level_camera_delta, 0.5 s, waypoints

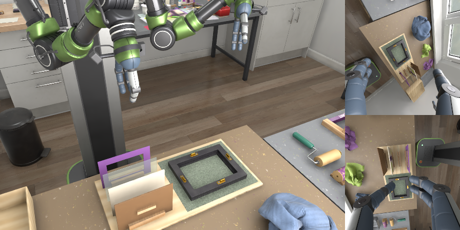R -108 402 637, -2 100 5, -43 -5 90, 29, tips 0 -24 145, 12 23 146, -12 23 146. L 239 386 937, -4 85 -53, -6 -53 -85, 126, tips 0 75 145, 12 -74 147, -12 -74 147. Base. Camera 809, 1 60 80, 100 -1 0

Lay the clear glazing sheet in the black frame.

R500629499500500500499t500500500i500500500m500500500 L500629500 B500500500
